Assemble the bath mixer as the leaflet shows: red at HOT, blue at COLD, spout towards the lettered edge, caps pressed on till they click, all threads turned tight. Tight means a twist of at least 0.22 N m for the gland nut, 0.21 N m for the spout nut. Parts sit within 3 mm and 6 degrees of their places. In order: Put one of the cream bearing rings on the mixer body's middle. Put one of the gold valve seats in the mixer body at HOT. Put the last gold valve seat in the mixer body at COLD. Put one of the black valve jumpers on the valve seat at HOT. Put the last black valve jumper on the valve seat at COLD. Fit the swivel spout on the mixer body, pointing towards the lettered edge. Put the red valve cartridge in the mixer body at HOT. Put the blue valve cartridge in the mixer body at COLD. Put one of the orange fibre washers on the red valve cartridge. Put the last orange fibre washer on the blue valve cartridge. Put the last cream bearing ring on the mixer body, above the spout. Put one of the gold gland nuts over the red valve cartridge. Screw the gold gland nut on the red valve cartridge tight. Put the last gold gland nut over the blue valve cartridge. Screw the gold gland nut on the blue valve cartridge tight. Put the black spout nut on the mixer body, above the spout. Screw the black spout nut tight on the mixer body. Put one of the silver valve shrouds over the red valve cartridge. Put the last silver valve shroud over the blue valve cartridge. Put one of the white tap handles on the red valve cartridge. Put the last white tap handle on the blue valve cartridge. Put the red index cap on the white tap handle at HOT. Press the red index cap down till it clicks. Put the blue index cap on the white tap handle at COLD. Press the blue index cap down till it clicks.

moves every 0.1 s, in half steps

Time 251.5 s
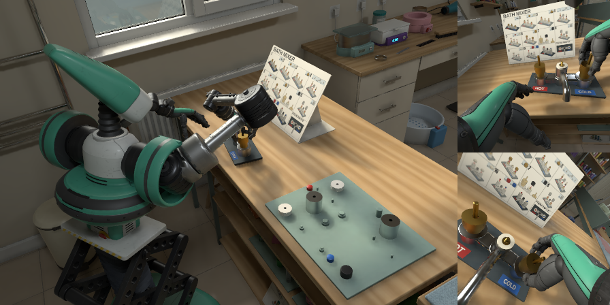C536 R494710565500600500590500544043t515517625i524575625m506576625r490541560l478540554e505634483 L445714588536589472430506429096t515512623i521394624m504394625r487393622l472396602e337713566

R498498498502384502500r500501504l500501504
R500498498502384500500t500501500l501499504
R500500498502388500500r500501503l501499504
R502498500502398502500r500500502
R504498501502408502500m501500500e511526463
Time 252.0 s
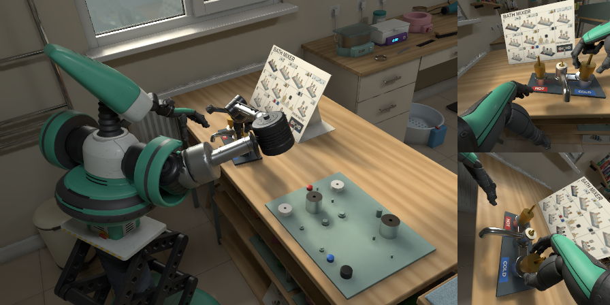C536 R494710564501600499517501599043t515518625i524576625m506576625r490542564l479539559e514643462 L445714588536589472430506429096t515512623i521394624m504394625r487393622l472396602e336713566

R504498503504412503500r500499501e513540478
R504500503502414502500r500499501e513562492
R504498501502416502500e513572508
R504502499500408502500e508576529
R504498501500396502500r500500501
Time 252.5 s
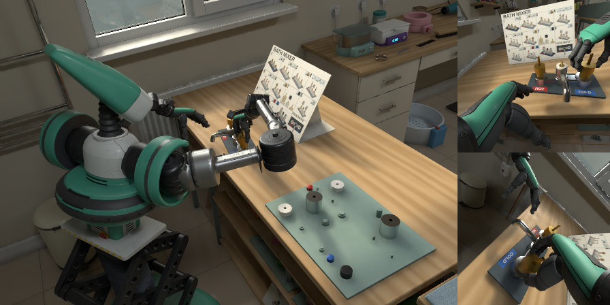C536 R494710565501600500443500582043t515518625i524576625m507576625r490540565l479539559e517657462 L445714588536589472430506429096t515512623i521394624m504394625r487393622l472396602e337713566

R502502500500386502500
R500500502500384502500
R500500502500382502500
R498502502498382500500e458506615
R498500500498382500500t500506500i500496500m500495500
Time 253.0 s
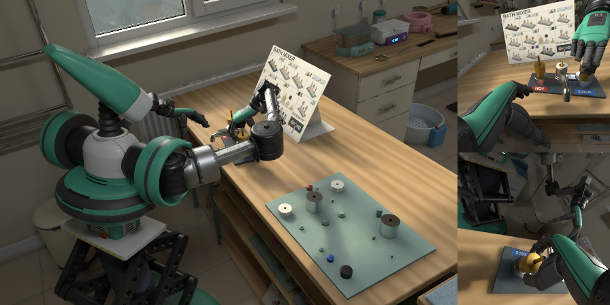C536 R494711565500600501400500496043t515518625i524576625m507576625r490541566l479539559e512663484 L445714588536589472430506429096t515512623i521394624m504394625r487393622l472396602e337713566

R500498500498382498500
R500498500498406500500i500496501m500495500e447492582
R500498500498450498500t500501499i500501500m500499499
R500498498498484498500t500508498i500497499m500496498r500500499l500500499
Rt501516496i499493498m499492497r500500497l500500497
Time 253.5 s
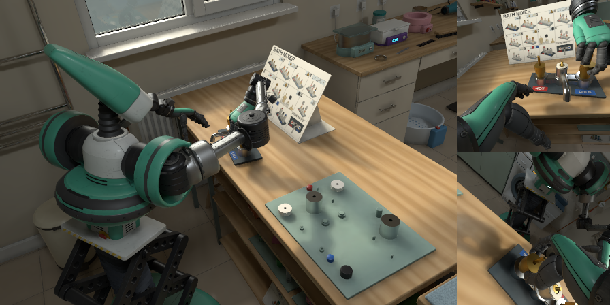C536 R494710565500600500416500446035t515522624i524572625m507573625r490541566l479539559e503662500 L445714588536589472430506429096t515512623i521394624m504394625r487393622l472396602e337713566

Rt502521495i499491498m499489497l501500497
R500498500500508498500t501516497i499495499m500492498r500500497
R500498500500546498500t501513497m500493498r500500497l501501497
R500498500500588500500t501514497m500492498
R500498498500612500500r500500497e556502403
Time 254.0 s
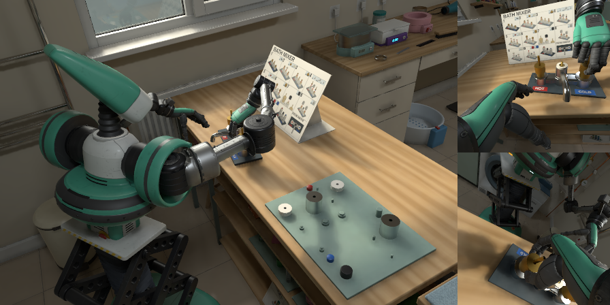C536 R494710565500600500402500482034t515523624i523572625m506572625r490540561l479540554e507663494 L445714588536589472430506429096t515512623i521394624m504394625r487393622l472396602e337713566

R500498498500618500500t501516496i499494499r500500497l500500498
R500498500502618500500t501518496i499493499m500490498l500500498e544490387
R500498500502618500500t501519495i499492499m500489497r500501497
R500498500502616500500l500501499
R498498500502614500500t501518495l500501499e514476413
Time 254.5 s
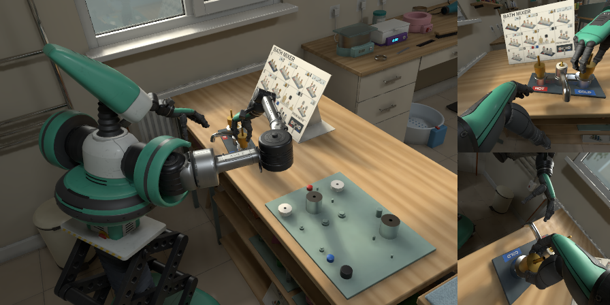C536 R494711565501600499432501573033t515524624i524571625m506572625r490541557l479540552e517661468 L445714588536589472430506429096t515512623i521394624m504394625r487393622l472396602e336712566

R498498500502606500500
R498498500502598500500i499492498r499501499l500501499
R498498500502594502500
R498498500500594502500
R498498500500594500500
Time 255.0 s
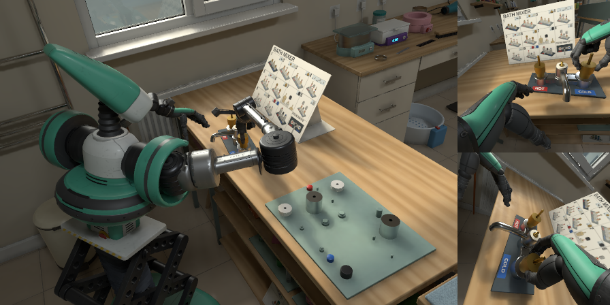C536 R494711565499600500509500600033t515524624i524571625m506572625r490542556l478542551e517656458 L445714588536589472430506429096t515512623i521394624m504394625r487393622l472396602e336713566

R500498500498602500500
R500498500498612500500
R500500502498618500500
R500500502498618498500
R502500500496618499500e465482606
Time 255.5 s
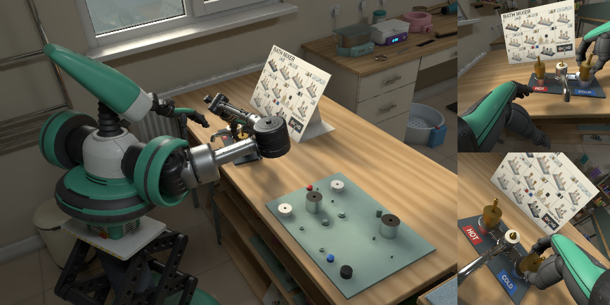C536 R494711565500600502587500550033t515523624i524571625m506572625r490542556l478542551e515654474 L445714588536589472430506429096t515512623i521394624m504394625r487393622l472396602e337712566

R502500500496620499500
R502500498496620499500e450480600
R500500498496620499500e441464591
R502500498494618499500e430448585
R502500498494620499500t502516496i499495499m500493498r500501500e425450577
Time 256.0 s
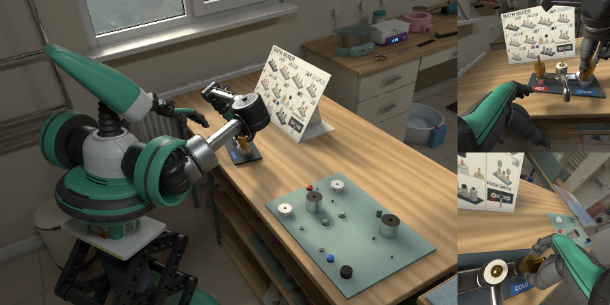C536 R494710565500600501588500453033t515522624i524570625m506571625r490542556l478542551e502646497 L445714588536589472430506429096t515512623i521394624m504394625r487393622l472396602e337713566

R503500496496620499500t501506499i500498500m500497499e433470566
R502500498498610500500t500499500i500501500m500501500r500499500
R500500498500536502500i500502500r500499500
R498500498500452502500t501499500i500503500m500502500
R496498497500396502500t501499500i500503500m500502500e524464457
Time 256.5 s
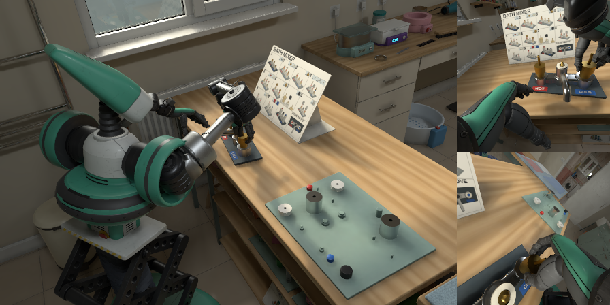C536 R494711565500600501571500429038t515519624i524573625m506573625r490542556l478542551e494643505 L445714589536589472430506429096t515512623i521394624m504394625r487393622l472396602e337713566

R496498497500384500500t500498500m500503500
R496498497500382500500m500502500e537466434
R498498498500382500500
R498498498500382500500i500501500r500499502l500499501e544482415
R496502497500384502500r500499506l501498505
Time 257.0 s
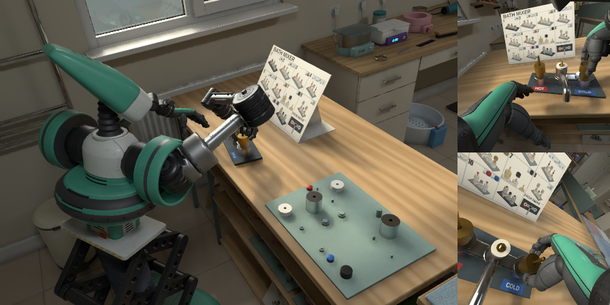C536 R494711565500600500597500523042t515518624i524574625m506576625r490541557l478541552e504636488 L445714588536589472430506429096t515512623i521394624m504394625r487393622l472396602e336712566

R498498500500384502500l500499504e545510403
R498496500502384502500l500499503
R500498498502384500500i500501500r500500502l500500502
R501500496502388500500r500500502
R502500498502398500500i500501501r500500502l501500502
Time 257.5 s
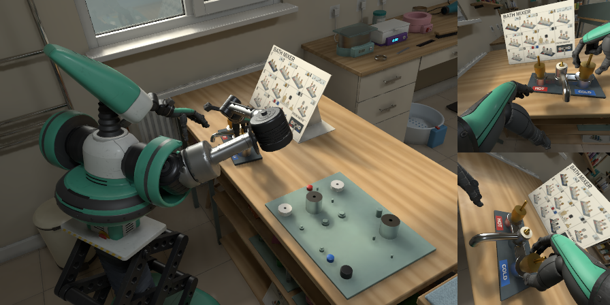C536 R494710564501600499534500594043t515518624i524576625m506576625r490541563l478540557e513642465 L445714588536589472430506429096t515512623i521394624m504394625r487393622l472396602e337713566

R502498500504408503500r500500502
R504498501502416502500r500500502l500500502
R504498501502416502500e511544493
R504500503500416502500e511562508 Le500500500
R504502503500410502500e510578528
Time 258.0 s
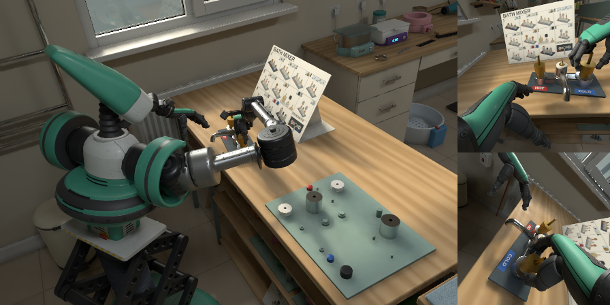C536 R494710565501600500461501592043t515518624i524576626m506576625r490541566l478540559e517652460 L445714588536589472430506429096t515512623i521394624m504394625r487393622l472396602e337713567

R504498501500400502500l501499501
R502504498500388502500
R502498502500384502500
R500500502500382502500
R498500500498382502500e459508611
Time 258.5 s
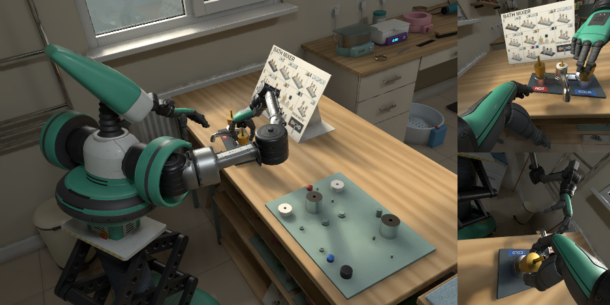C536 R494711565500600501402500520043t515518624i524576626m506576625r490541566l479539560e514662478 L445714588536589472430506429096t515512623i521394624m504394625r487393622l472396602e337713567

R498500500498382500500t500504500i500494500m500496500
R498498502498382500500t500505500m500495500
R498502500498398500500t500505500i500493500m500495500
R500500500498440500500t500501500i500499499m500502500
Rt500506499i499495499m500498499l500500499e487490520
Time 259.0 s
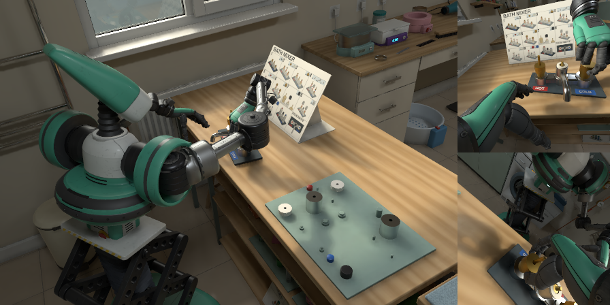C536 R494711565499600501415499447037t515521625i524572626m506574625r490541566l479539560e503663499 L445714589536589472430506429096t515512623i521394624m504394625r487393622l472396602e336712566

Rt501514497i499492498m500494498r500500497l500500498
R500498500498500498500t501515497i499491498m500492498l501500497
Rt501513497r500500497
R500498500500502498500t501514497i499491498m500492498r500500497l501501497
R500498500500536498500
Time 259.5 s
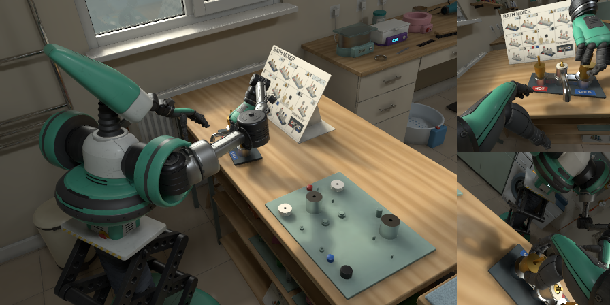C536 R494711565500600500415500448033t515523624i524570625m506572625r490540562l479539556e502662500 L445714588536589472430506429096t515512623i521394624m504394625r487393622l472396602e337713566

R500498498500580500500r500500497l500500498
R500498498500610500500t502517496i498490498m499492498r500500497l500500498e557504405
R500498498500618500500t502519495m499491497l500500498
R500498500502618500500t503519495i498489497m500490497r500501497l500501498e546492387
R500498500502620502500
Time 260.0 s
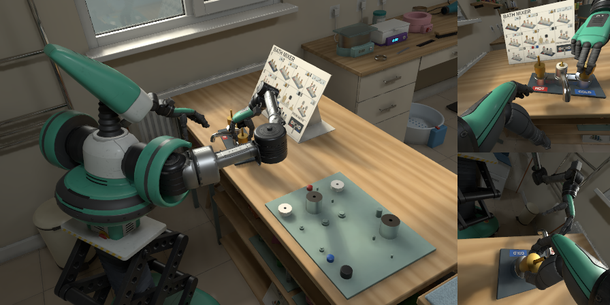C536 R494711565501600499407501537033t515523624i524570625m506572625r490541558l479540552e514662479 L445714588536589472430506429096t515512623i521394624m504394625r487393622l472396602e337713566

R500496498502618502500l500501499
R500498498502614500500e516480411
R498496500502608500500r500501499l500501499
R498496500502600500500
R498496500502596500500
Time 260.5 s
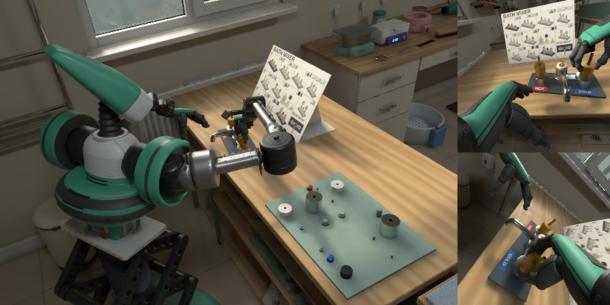C536 R494711565500600499474501596033t515523624i524570625m506572625r490542556l478541551e517658460 L445714588536589472430506429096t515512623i521394624m504394625r487393622l472396602e337713566

R498496498502594500500r499501499
R498498500500594500500
R498498500500600500500
R498498500498610500500
R498498500498616498500
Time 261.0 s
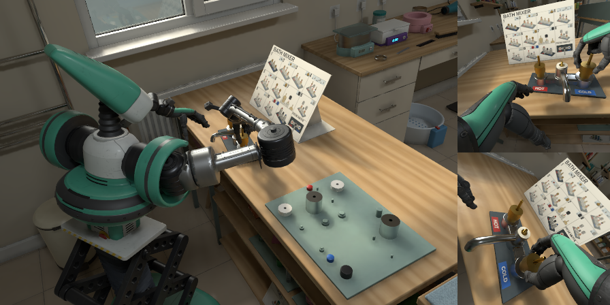C536 R494711565499600500557501582033t515523624i524570625m506572625r490543556l478541551e517655464 L445714588536589472430506429096t515512623i521394624m504394625r487393622l472396602e337713566

R500498500498618498500
R500498500498618498500e465480606
R500498500498620500500e457478605
R500498500498620498500e449484604
R500500498496618499500e443472593
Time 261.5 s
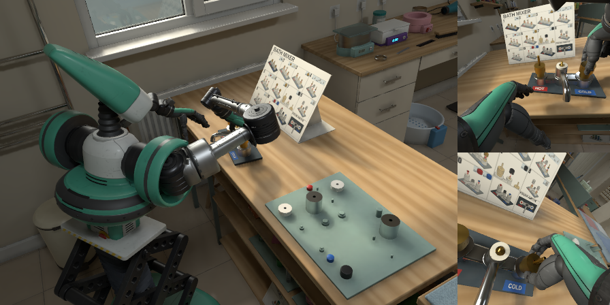C536 R494711565500600501600500495033t515523624i524570625m506571625r490543556l478541551e509651488 L445714588536589472430506429096t515512623i521394624m504394625r487393622l472396602e337713566

R500500498496618499500e432454588
R502500498496618499500t502518496i498490498m500492498e425444577
R502500498498618500500t501508498i499496499m500497499e431462565
R502498498498614500500t499500500i500501500m500501500e448496554
R500498498500552500500t500499500
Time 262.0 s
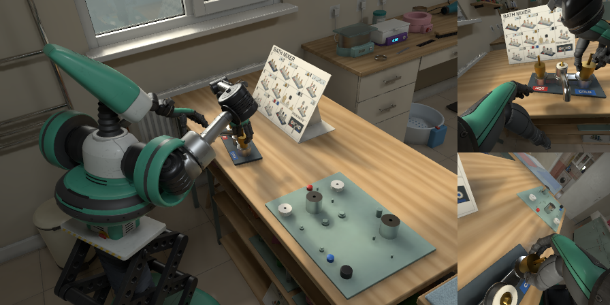C536 R494711565500600500551500414036t514521624i524571625m506572625r490543556l478541551e493642506 L445714588536589472430506429096t515512623i521394624m504394625r487393622l472396602e337713566

R500500498500466500500t500499500i500502500m500502500e506484489
R498498498500404500500t501499500i500502500m500502500
R496498497500384500500t500498500i500503500m500503500
R496498497500380500500m500501500
R498498500502380500500
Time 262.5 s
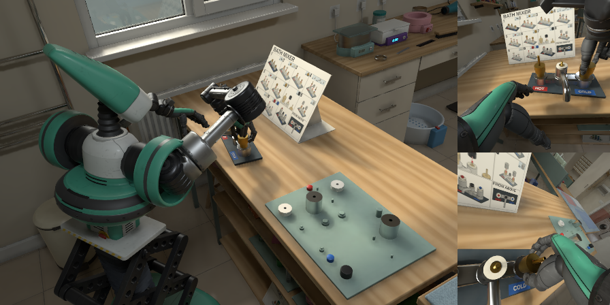C536 R494711565500600500598500479041t515518624i524574625m506575625r490543556l478541551e498637497 L445714588536589472430506429096t515512623i521394624m504394625r487393622l472396602e336713566

R498500500502382502500i500501500r500500503l500500503e548486416
R498500498502384502500i500501500m500501500r500499504l500499503
R498498498502384500500r500498507l501498506e548508402
R498498498502382500500i499501500r500499504l501499503
R498498498502384500500r500501504l500500503
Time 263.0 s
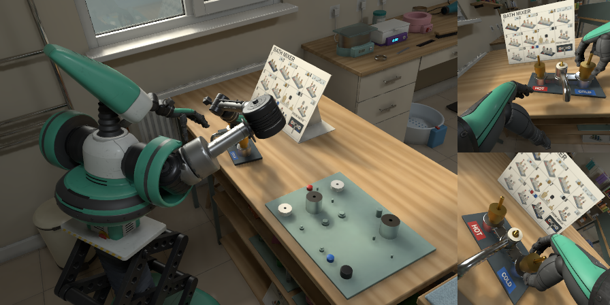C536 R494711564500600499570500572042t515518624i524575625m506576625r490541562l478540556e510637475 L445714588536589472430506429096t515512623i521394624m504394625r487393622l472396602e337713566

R500498498502386500500r500500502l500500502
R500498500502394502500r500500502
R502498500504404503500
R502498502504412503500r500499501l501500501
R504498501502416500500r500499501e512550489 Le498500500
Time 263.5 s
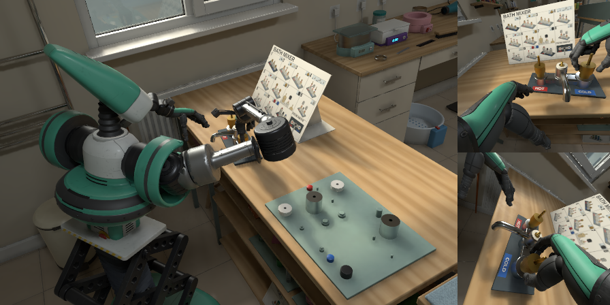C536 R494711564501600500491500600043t515518624i523576625m506576625r490541565l479540559e515646460 L445714588536589472430506429096t515512623i521394624m504394625r487393622l472396602e337713566

R504498503502416500500e512564504
R504500501500410502500r500500501l500499501e509572519
R504500499500400502500
R502504498500388502500
R502498502500384502500
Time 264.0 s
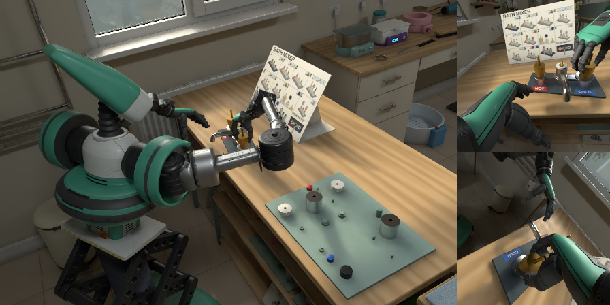C536 R494711564501600500419500559043t515518624i523576625m506576625r490540566l478539560e517660467 L445714588536589472430506429096t515512623i521394624m504394625r487393622l472396602e336712566

R500500502500382502500
R498500502500382500500
R500500502500382500500t500504500i500497500m500497500e450500614
R500500502498382498500t500505500i500496500m500495500
R500498500498396498500i500496500
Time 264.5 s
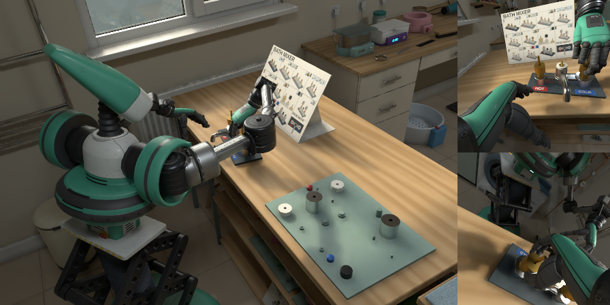C536 R494711565499600501407500463037t515521624i523573625m506573625r490540566l478539560e507663493 L445714588536589472430506429096t515512623i521394624m504394625r487393622l472396602e336712566

R498498500498436498500t500504500i500501500m500501500
R500498498498474498500t500505499i500499500m500499500
R502498498t501513497i500495499m500495498r500500497l501501498
Rt501519495i499490498m500490497
R500498500498502498500t502519495r500500497l501500497
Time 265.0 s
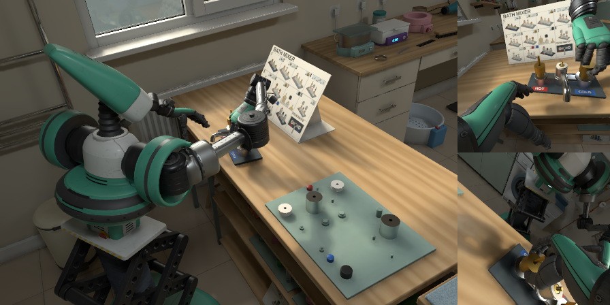C536 R494711565500600500416500446033t515523624i524572625m506572625r490540564l479540558e502663500 L445714588536589472430506429096t515512623i521394624m504394625r487393622l472396602e336712566

R500498498498534498500t502519495i499491498m500490497r500500497l501500497e517496476
R500498498500576500500
R500498498502608500500t501519495r500500497l500500498e559498409
R500498498502618500500r500500497l500500498
R498498498500618500500
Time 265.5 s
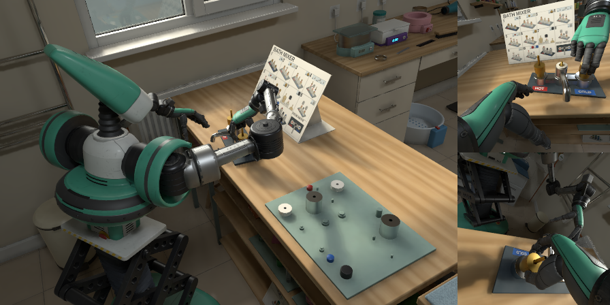C536 R494711565501600500401501516033t515524624i524571625m507572625r490540559l479539554e512662485 L445714588536589472430506429096t515512623i521394624m504394625r487393622l472396602e337713566

R500496500502618500500t502519495r500501497l500501498e536490386
R500496500502618500500
R498496498502616500500
R498496500502608502500t502519495r500501499l500501498e507472430
R498496500502600500500
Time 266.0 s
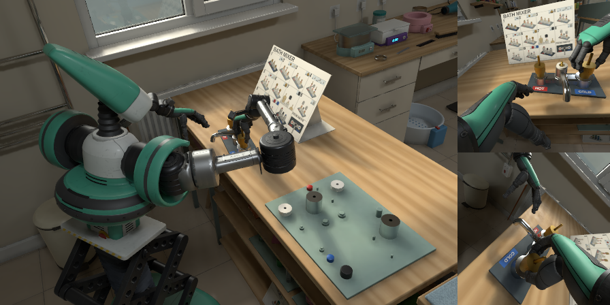C536 R494711564500600499457501590033t515524624i524571625m507572625r490541557l478541552e517659462 L445714588536589472430506429096t515512623i521394624m504394625r487393622l472396602e336712566

R498496500502596500500
R498496500502594500500r500501499
R498496500500594500500e499492510
R498498500500600498500
R498498500498608498500
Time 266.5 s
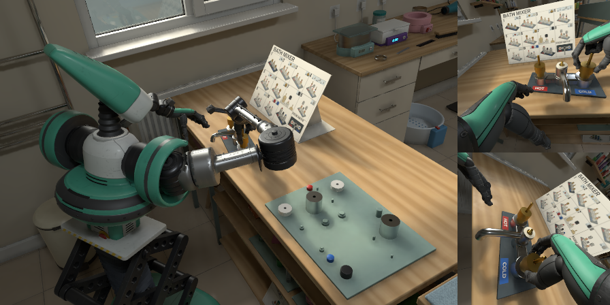C536 R494711565500600500538500592033t515524624i524571625m507572625r490542556l478541551e517655461 L445714588536589472430506429096t515512623i521394624m504394625r487393622l472396602e336713566

R500498500498614498500
R500498500498618500500
R500498500498620498500e468480605
R502498500498620498500e457476607
R502498500496618497500
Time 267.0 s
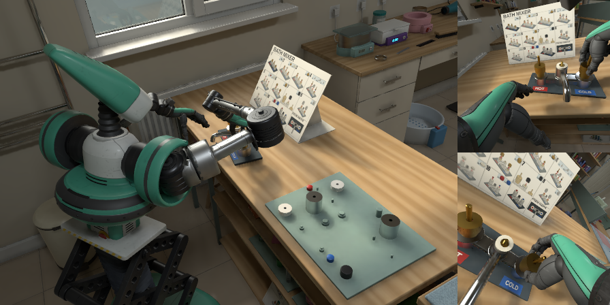C536 R494711565500600501599500517033t515523624i524571625m507572625r490542556l478541551e511651483 L445714588536589472430506429096t515512623i521394624m504394625r487393622l472396602e337712566

R502500500496618499500e447484592
R502500498496618499500e438464582
R502500498496618499500t503519495m499492498r499501500e429448573
R503500496498618500500t501509498i499496499m500496499e430458567
R502498498498618500500t499500500i500501500m500501500r500499500
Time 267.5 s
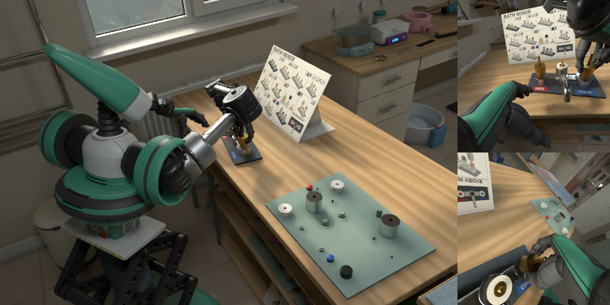C536 R494711565500600501567500426034t516522624i524571625m506572625r490543556l478541551e496643503 L445714589536589472430506429096t515512623i521394624m504394625r487393622l472396602e336712566

R502500498498562500500t500499500r501499500
R500500498498474502500t500499500i500502500m500502500
R498498498500408502500t501499500i500503500m500502500e523466463
R497498495502384500500t500499500m500503500
R498498498502380500500i500501500m500501500e535460436
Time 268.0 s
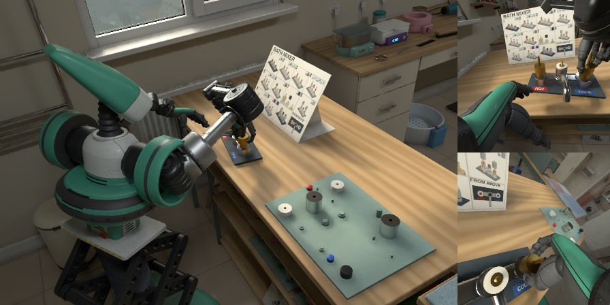C536 R494711565500600501591500458041t516519624i524574625m506575625r491542556l478541551e497640500 L445714588536589472430506429096t515512623i521394624m504394625r487393622l472396602e337712566

R498500498500380500500
R498498500500382500500
R496500497500382502500e549496408
R498498498502382502500t500499500r500499502l500499503
R498498498502382500500i500501500m500501500r499499506e547518393
